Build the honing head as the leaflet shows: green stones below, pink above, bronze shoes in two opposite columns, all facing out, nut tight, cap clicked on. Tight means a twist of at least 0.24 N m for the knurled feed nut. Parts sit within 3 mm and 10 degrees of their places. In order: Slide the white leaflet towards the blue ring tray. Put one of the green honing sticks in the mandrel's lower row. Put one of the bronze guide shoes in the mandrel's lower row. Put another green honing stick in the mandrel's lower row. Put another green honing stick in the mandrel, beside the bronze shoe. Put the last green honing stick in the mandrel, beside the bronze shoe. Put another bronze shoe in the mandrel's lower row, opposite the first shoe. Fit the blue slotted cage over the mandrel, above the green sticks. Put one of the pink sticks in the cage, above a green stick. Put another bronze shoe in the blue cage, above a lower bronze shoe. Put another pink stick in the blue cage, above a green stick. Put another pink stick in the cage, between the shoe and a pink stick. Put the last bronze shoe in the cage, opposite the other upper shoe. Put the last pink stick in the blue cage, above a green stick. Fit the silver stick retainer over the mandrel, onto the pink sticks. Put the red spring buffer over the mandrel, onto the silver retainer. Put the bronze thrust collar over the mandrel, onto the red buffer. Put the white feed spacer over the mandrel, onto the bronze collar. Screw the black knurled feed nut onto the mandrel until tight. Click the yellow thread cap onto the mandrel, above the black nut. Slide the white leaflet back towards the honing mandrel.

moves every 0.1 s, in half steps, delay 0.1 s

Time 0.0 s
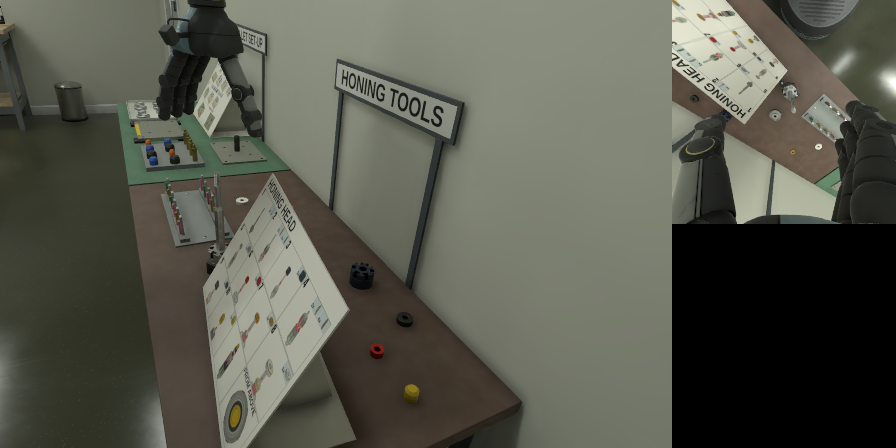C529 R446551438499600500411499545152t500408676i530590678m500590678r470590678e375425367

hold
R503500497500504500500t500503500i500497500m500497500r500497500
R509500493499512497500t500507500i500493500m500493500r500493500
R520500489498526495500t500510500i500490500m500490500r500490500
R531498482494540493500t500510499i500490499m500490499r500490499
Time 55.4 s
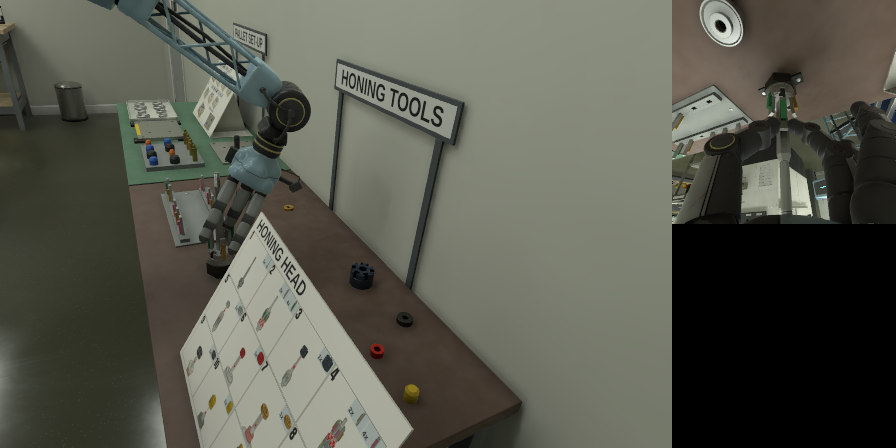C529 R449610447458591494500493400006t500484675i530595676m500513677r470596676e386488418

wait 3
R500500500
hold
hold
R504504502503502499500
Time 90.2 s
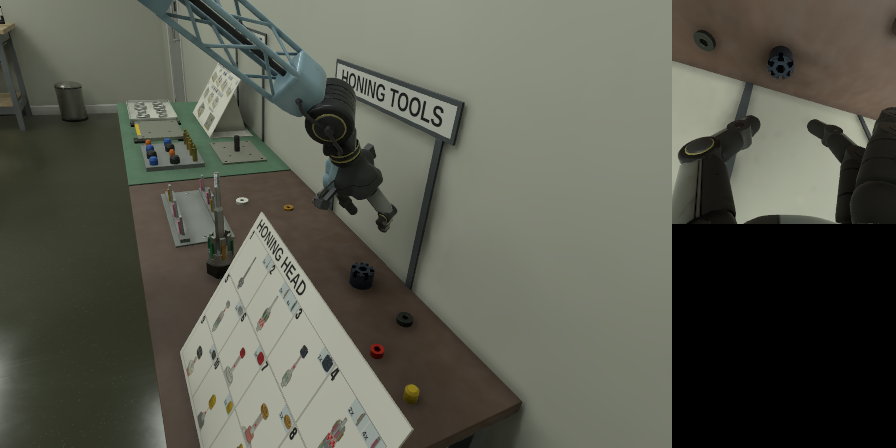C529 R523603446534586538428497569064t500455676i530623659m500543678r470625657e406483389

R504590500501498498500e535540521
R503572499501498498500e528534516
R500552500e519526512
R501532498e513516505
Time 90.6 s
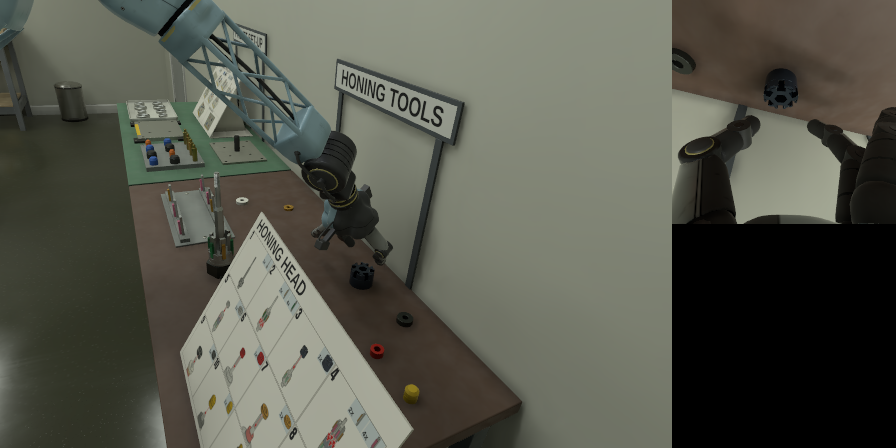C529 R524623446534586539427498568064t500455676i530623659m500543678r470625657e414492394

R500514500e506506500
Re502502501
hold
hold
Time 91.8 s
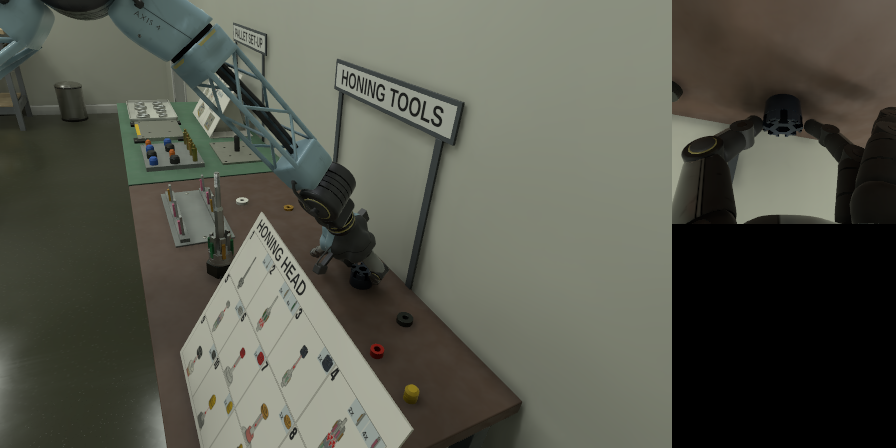C529 R524634444534585540427497568055t500460676i530622659m500538678r470625657e418497395

R500500500t500499500m500495500
Rt500499500m500495500
Rt500508499i500501499m500490498r500498502
R500498500t500516496i500498502m500480494r500493506
R500488500t500523494i500494505m500472490r500493506
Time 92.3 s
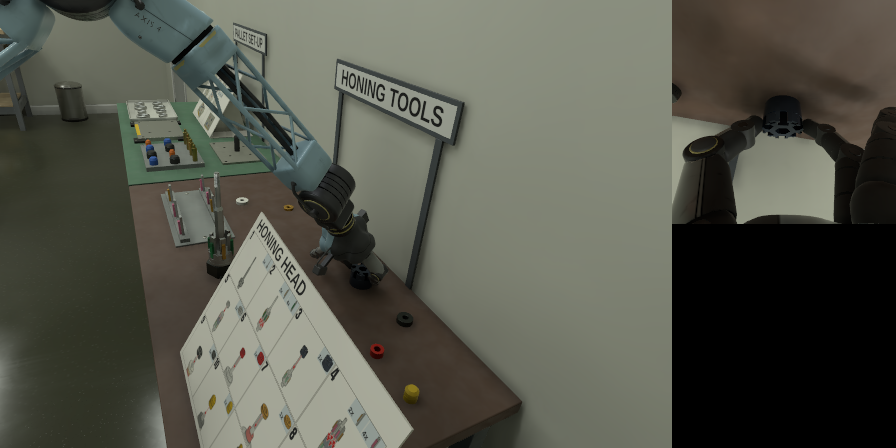C529 R524634444534585540427497568049t500461676i530621660m500533678r470624658e418497395

R500474500t500521494i500492506m500472490r500492506
R500456500t500521494i500492506m500470490r500492506
R498442499i500494504r500492506
R498430499i500498501r500492505
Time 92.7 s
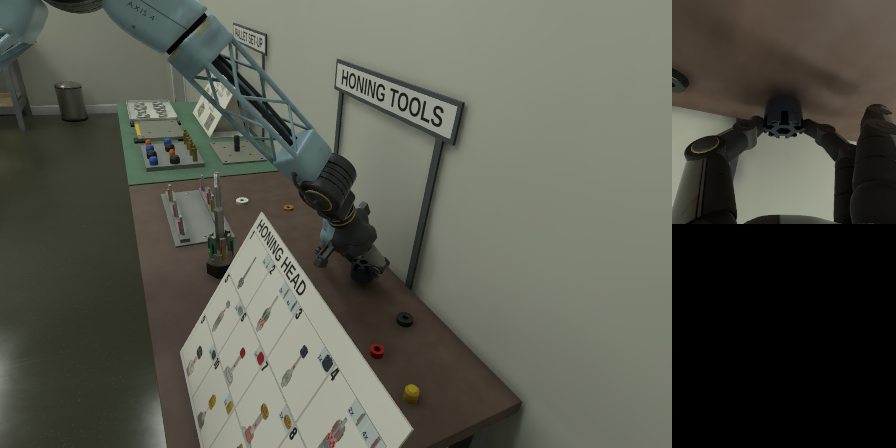C529 R524628444534585540427497568046t500463676i530610669m500533678r470614665e416495395

R501418498r500492505e462470508
R500408500i500502498r500492505
R500400500r500492505
R501388498r500492505
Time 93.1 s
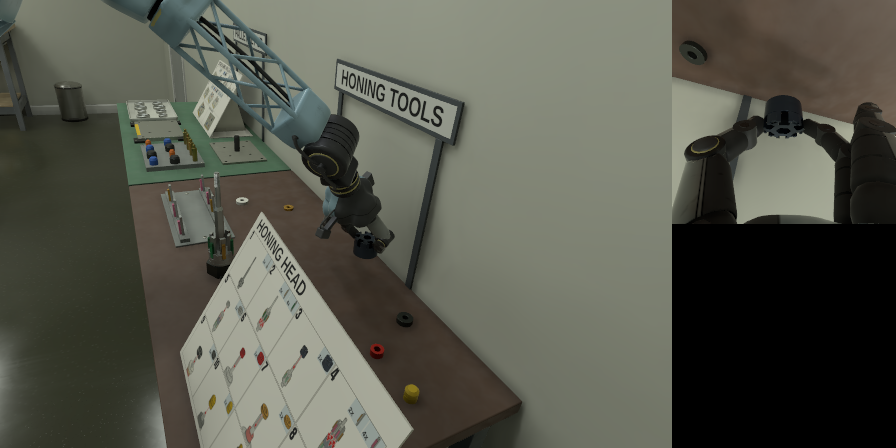C529 R524611444534585540427497568046t500463676i530603673m500533678r470605671e408488396

R501382498
R499376502e455466499
R498370499e455468499
R494368500
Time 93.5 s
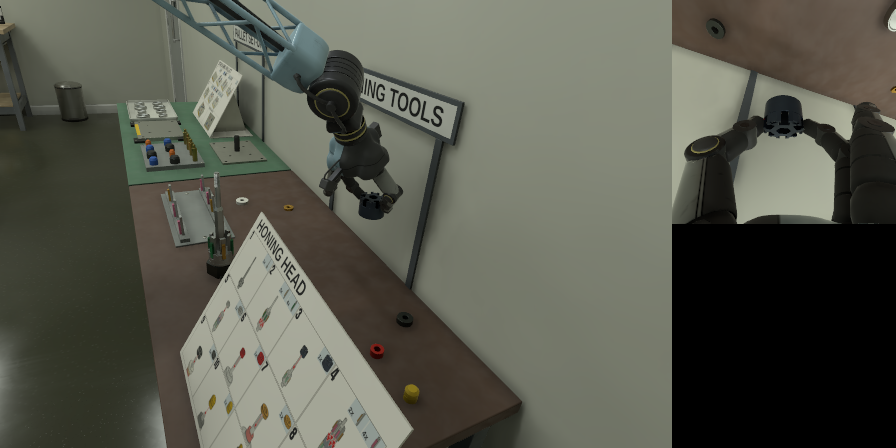C529 R524585444534585540427497568046t500463676i530602674m500533678r470598675e399480394

R489372500498504499500
R474396500498508499500
R451426504500514500500
R424458501500522500500e420454478
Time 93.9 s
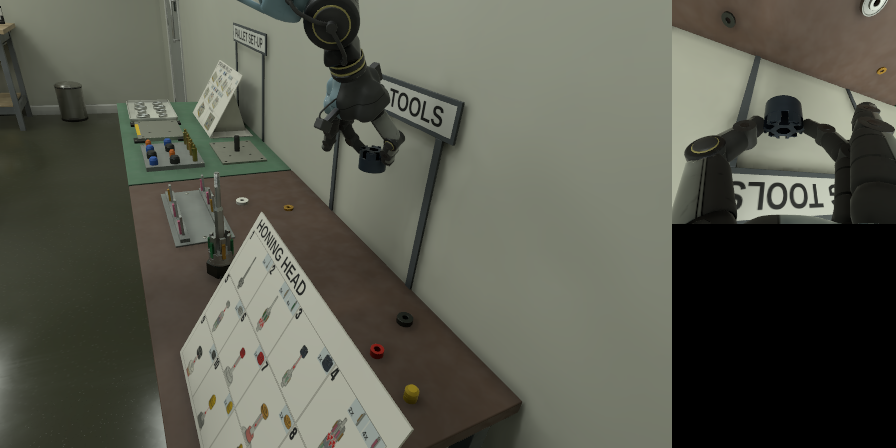C529 R520561444536585538430498571046t500463676i530602674m500533678r470598676e388473392

R402482503500528500500e412448462
R396498505500530500500e417452455
R401506505500528500500e427462457
R405510506500526500500e435470463
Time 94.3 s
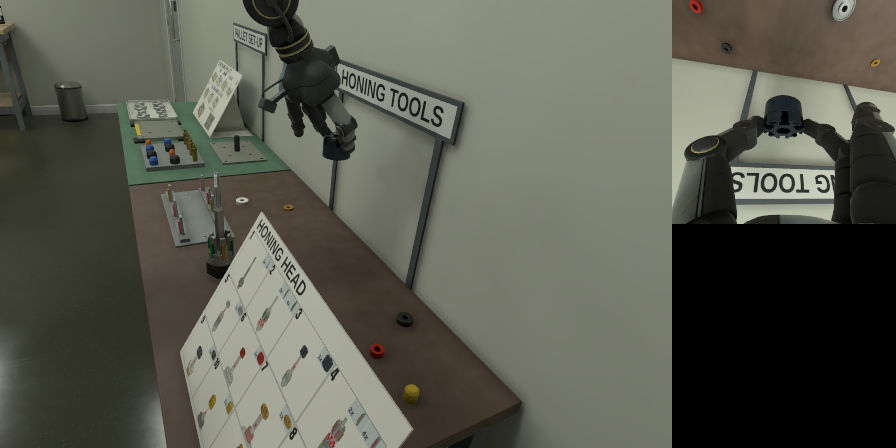C529 R500558444543585531446497584046t500463676i530602674m500533678r470598676e371462385

R409510506500526500500e443476466
R413508506499524502500e452480470
R418510505499522502500e458484470
R420510504499522502500e463486470
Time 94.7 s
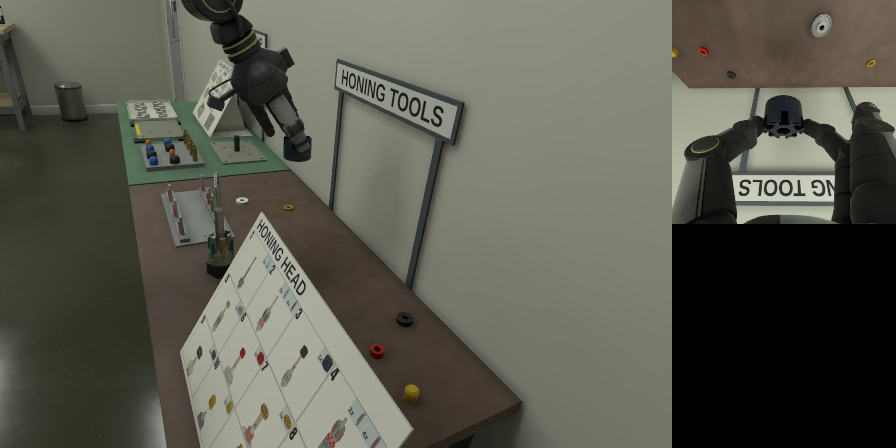C529 R481561445548585522463497593046t500463676i530602674m500533678r470598676e358457377

R420510504500524500500e465488475
R420508504500524500500e465490479
R416510505499524502500
R408514503499526502500
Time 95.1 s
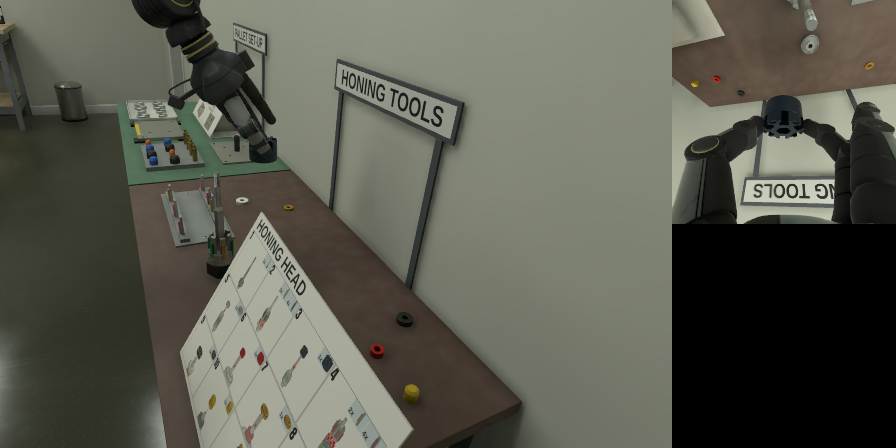C529 R464564446551585513480497598046t500463676i530602674m500533678r470598676e349454371

R410516504500526500500
R418520505500524500500
R438522503499518502500
R462522502497512501500
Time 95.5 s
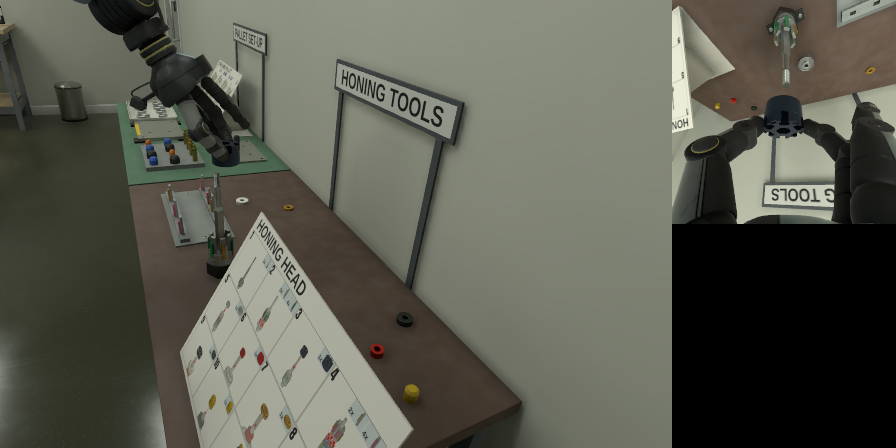C529 R445568446553585504498496600046t500463676i530602674m500533678r470598676e343452367

R480516501
R493506501499502502500
hold
hold
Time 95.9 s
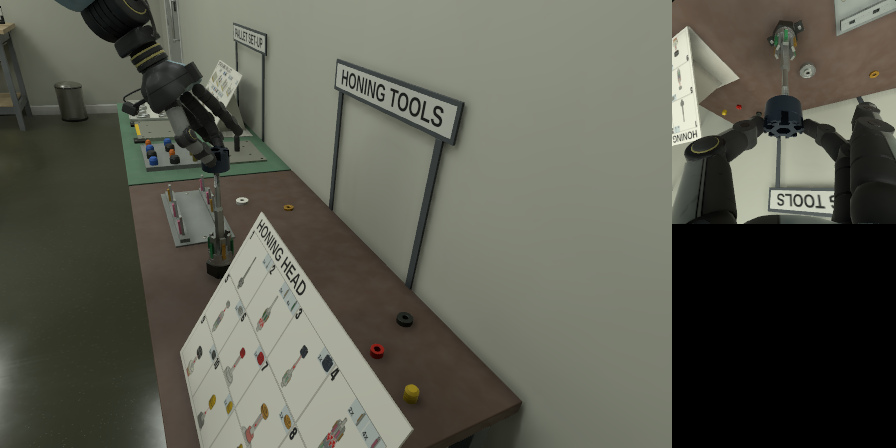C529 R442571446552585501502498600046t500463676i530602674m500533678r470598676e343453369

hold
R498498499
hold
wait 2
R499506502500498500500
